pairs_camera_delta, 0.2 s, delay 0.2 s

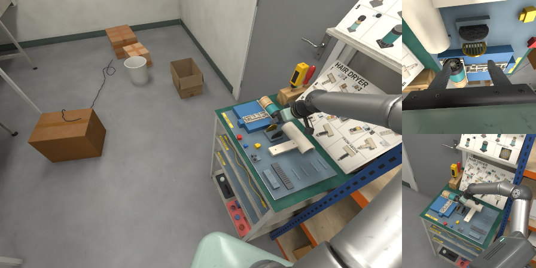R 355 -64 841, -16 21 97, -94 28 -21, 72. Camera 1545, 0 -62 -78

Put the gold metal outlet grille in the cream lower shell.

position x=-6 y=+20 z=-16 rotation rx=+4.5 ry=-1.9 rz=+1.5
